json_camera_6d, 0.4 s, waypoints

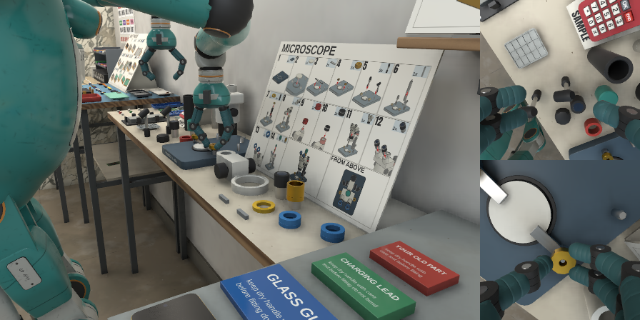R -67 -44 951, 0 95 30, 98 6 -20, 14, tips 0 -15 144, 12 16 146, -12 15 146. L -240 -258 1214, 0 95 31, 100 1 -2, 57, tips 0 38 136, 12 -37 137, -12 -37 137. Base. Camera 305, 0 -95 -31
{"right": {"position": [-0.067, -0.044, 0.951], "rotation": [0.206, -0.298, 0.932, 0.978, 0.061, -0.197], "gripper": 0.014, "thumb": [0.000, -0.015, 0.144], "index": [0.012, 0.016, 0.146], "middle": [-0.012, 0.015, 0.146]}, "left": {"position": [-0.240, -0.258, 1.214], "rotation": [0.020, -0.312, 0.950, 1.000, 0.007, -0.019], "gripper": 0.057, "thumb": [0.000, 0.038, 0.136], "index": [0.012, -0.037, 0.137], "middle": [-0.012, -0.037, 0.137]}, "base": [0.000, 0.000, 0.000]}

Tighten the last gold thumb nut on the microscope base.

{"right": {"position": [-0.067, -0.044, 0.952], "rotation": [0.905, -0.128, 0.406, 0.426, 0.275, -0.862], "gripper": 0.000, "thumb": [0.000, 0.002, 0.136], "index": [0.012, 0.001, 0.140], "middle": [-0.012, 0.000, 0.140]}, "left": {"position": [-0.240, -0.257, 1.213], "rotation": [0.020, -0.312, 0.950, 1.000, 0.007, -0.019], "gripper": 0.058, "thumb": [0.000, 0.038, 0.135], "index": [0.012, -0.037, 0.137], "middle": [-0.012, -0.037, 0.137]}, "base": [0.000, 0.000, 0.000]}
